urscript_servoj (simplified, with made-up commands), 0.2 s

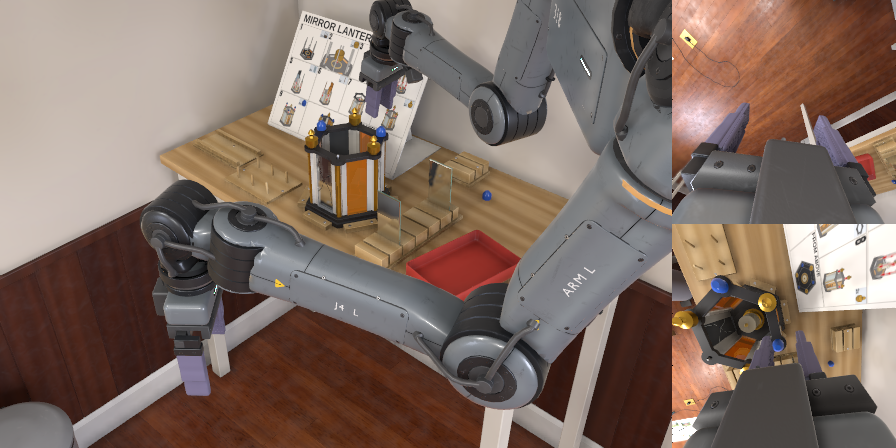R joints 5 9 60 90 4 -87 -22, 279 -681 218, 10 -20 -97, -67 -74 8, 34. L joints 16 -6 -22 85 2 -103 21, 496 64 246, 0 0 -100, 0 -100 0, 94. Torso joints 656. Base. Camera 282 712 917, 6 -81 -58, -100 -5 -3
right: servoj([0.0838, 0.1520, 1.0470, 1.5687, 0.0635, -1.5173, -0.3868])
right: rq_move(163)
left: servoj([0.2877, -0.1084, -0.3780, 1.4876, 0.0351, -1.7945, 0.3581])
left: rq_move(0)
set_torso([0.656])
set_base([0.000, 0.000, 0.0000])

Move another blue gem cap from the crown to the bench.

right: servoj([0.1654, 0.2634, 0.9221, 1.4171, 0.0979, -1.5739, -0.3139])
left: servoj([0.2882, -0.1089, -0.3771, 1.4870, 0.0351, -1.7945, 0.3576])
set_base([0.000, 0.000, 0.0001])
